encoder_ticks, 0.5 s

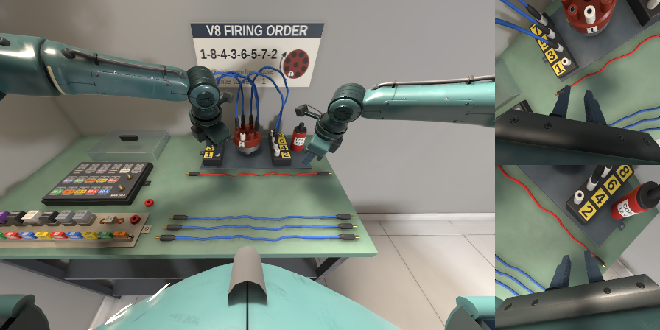R joints 113 45 -116 106 89 -65 2, 510 -194 120, 30 5 -95, 81 -53 23, 27. L joints 116 25 -115 98 91 -71 25, 524 104 150, 34 7 -94, -67 -69 -29, 27. Torso joints 375. Base. Head 0 43. Camera 112 0 458, 73 0 -68, 0 -100 0
3332,2562,727,3255,3060,1310,2073,27,3366,2335,740,3163,3087,1240,2334,27,375,0,0,2048,2048,2538

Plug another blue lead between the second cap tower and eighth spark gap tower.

3376,2532,667,3316,3079,1168,1992,27,3375,2323,708,3230,3143,1124,2196,27,376,0,0,2048,2047,2538
